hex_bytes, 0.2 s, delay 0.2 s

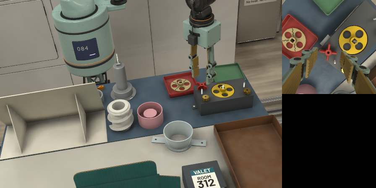R 157 901 1208, 1 100 -1, 67 -1 -75, 62. Camera 1037, -6 63 78, 99 10 0

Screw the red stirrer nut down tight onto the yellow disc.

7FC7FE844800800801A65
